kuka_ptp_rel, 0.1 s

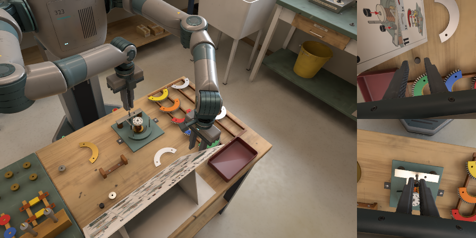R joints 96 17 -96 117 -88 84 -80, 469 1 105, 1 0 -100, 0 100 0, 12. L joints 90 11 -99 53 -84 82 -49, 776 99 55, 0 0 -100, -100 -1 0, 35. Torso joints 647. Base. Camera 1067 -339 821, -44 48 -76, 66 75 9

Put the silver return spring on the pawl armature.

R: PTP_REL {A1 -0.01, A2 0.02, A3 -0.08, A4 0.01, A5 -0.04, A6 -0.06, A7 -0.01}
R: GRIP(9.1)
